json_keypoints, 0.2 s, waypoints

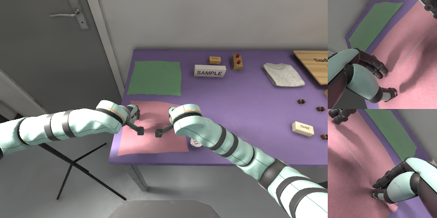R 448 -36 13, 0 0 -100, 99 13 0, 0, tips 12 32 105, 18 42 105, 3 43 106. L 451 112 21, 0 0 -100, -99 15 0, 31, tips 13 -18 104, 18 -61 106, 3 -61 106. Base. Head 0 45. Camera 150 1 516, 59 0 -81, 0 -100 0
{"right": {"points": [447.9, -35.6, 133.0, 437.8, -37.2, 13.0, 457.7, -34.6, 12.9], "thumb": [12.0, 32.0, 105.0], "index": [18.1, 41.8, 105.4], "middle": [2.9, 42.5, 105.6]}, "left": {"points": [451.5, 112.1, 141.1, 426.5, 115.8, 21.1, 476.4, 108.1, 21.1], "thumb": [12.5, -17.8, 104.5], "index": [18.4, -61.1, 105.6], "middle": [2.9, -60.9, 105.8]}, "base": [0.0, 0.0, 0.000], "head": [0.000, 0.786]}

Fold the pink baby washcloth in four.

{"right": {"points": [448.2, -36.1, 129.5, 437.9, -37.7, 9.6, 457.7, -35.1, 9.5], "thumb": [16.2, 61.5, 90.3], "index": [15.4, 23.3, 95.6], "middle": [4.4, 32.5, 100.0]}, "left": {"points": [451.5, 112.5, 130.5, 426.5, 116.3, 10.5, 476.4, 108.5, 10.5], "thumb": [12.4, -18.0, 104.5], "index": [19.1, -61.4, 106.2], "middle": [2.9, -61.0, 105.8]}, "base": [0.0, 0.2, 0.000], "head": [0.001, 0.785]}
